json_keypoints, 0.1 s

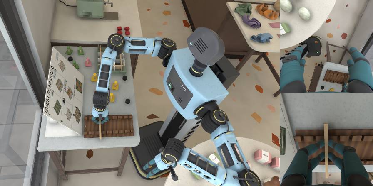R 495 -95 902, 0 0 -100, -95 31 0, 3, tips 19 -10 130, 19 9 131, -19 10 131, -19 -9 131. L 345 297 1049, 0 0 -100, 100 -5 0, 112, tips 19 66 131, 19 -66 131, -19 -66 131, -19 66 131. Base. Camera 691 454 2031, -35 -46 -81, -90 41 16
{"right": {"points": [494.7, -95.3, 1022.1, 505.9, -98.7, 902.1, 484.3, -91.7, 902.0], "thumb": [18.6, -9.6, 130.3], "index": [18.6, 9.2, 131.1], "middle": [-18.6, 9.7, 130.5], "ring": [-18.6, -9.2, 130.9]}, "left": {"points": [344.9, 297.2, 1169.3, 410.9, 293.7, 1049.4, 279.4, 300.8, 1049.1], "thumb": [18.6, 66.1, 131.0], "index": [18.6, -66.1, 131.0], "middle": [-18.6, -66.1, 131.0], "ring": [-18.6, 66.2, 131.0]}, "base": [0.0, 0.0, 0.000]}

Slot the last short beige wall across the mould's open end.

{"right": {"points": [494.6, -95.2, 1037.5, 504.5, -98.1, 917.5, 485.5, -92.0, 917.5], "thumb": [18.6, 2.4, 125.0], "index": [18.6, -10.8, 120.9], "middle": [-18.6, -9.2, 121.3], "ring": [-18.6, 9.8, 120.6]}, "left": {"points": [344.5, 297.2, 1169.5, 410.6, 293.7, 1049.6, 279.1, 300.7, 1049.3]}, "base": [-0.1, 0.0, 0.000]}
